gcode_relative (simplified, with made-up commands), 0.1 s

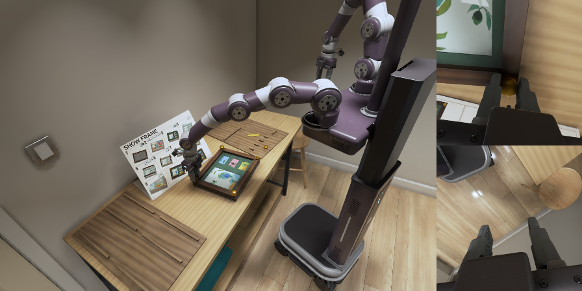R 314 -268 317, 1 0 -100, 98 -18 1, 50. L 426 591 64, 0 1 -100, -27 96 1, 24. Base. Camera -336 969 870, 65 -46 -60, -63 -77 -9

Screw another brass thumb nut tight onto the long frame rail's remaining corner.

T2 G91 G1 X0.0 Y0.0 Z0.0 A0.0 B0.0 C-12.4 S15.2
